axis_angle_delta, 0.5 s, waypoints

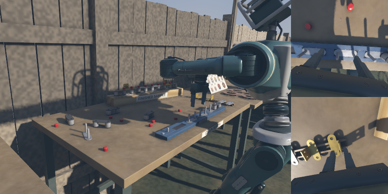R 567 -412 78, 0 -1 -100, 100 -1 0, 25. L 341 13 88, 0 0 -100, -17 -99 0, 86. Base. Camera -195 1091 417, 64 -73 -25, -75 -66 3

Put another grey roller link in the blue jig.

right position: 0.0 0.0 0.0; rotation: -0.32 0.91 0.26 0.5
left position: 9.6 10.3 -0.6; rotation: -0.01 0.00 -1.00 35.0; gripper: 5.0
base: 0.0 0.0 0.0
